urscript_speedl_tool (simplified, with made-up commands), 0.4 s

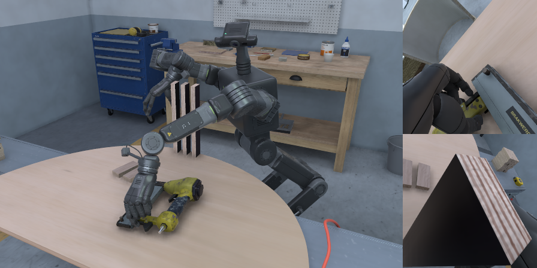R -170 528 1406, 0 100 0, -95 0 -31, 96, tips 15 -12 123, 21 106 124, 4 106 125, -13 107 122, -28 104 102. L -180 665 870, 16 99 -2, 50 -7 87, 22, tips 15 -20 124, 16 -71 125, 6 -44 68, -10 -41 59, -22 -40 54. Camera 710, 0 41 91, 100 1 0

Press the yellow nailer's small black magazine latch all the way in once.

right: speedl(in_tool([-0.001, 0.000, 0.000, 0.00, 0.00, 0.00]), a=5)
right: rq_move(0)
right: set_thumb([0.000, 0.000, 0.000])
right: set_index([0.000, 0.000, 0.000])
right: set_middle([0.000, 0.000, 0.000])
right: set_ring([0.000, 0.000, 0.000])
right: set_little([0.000, 0.000, 0.000])
left: speedl(in_tool([-0.040, 0.071, -0.183, 0.00, 0.00, 0.00]), a=5)
left: rq_move(123)
left: set_thumb([0.000, 0.029, 0.002])
left: set_index([-0.001, -0.032, 0.000])
left: set_middle([0.000, 0.000, 0.007])
left: set_ring([-0.002, 0.001, 0.009])
left: set_little([0.000, 0.000, 0.003])
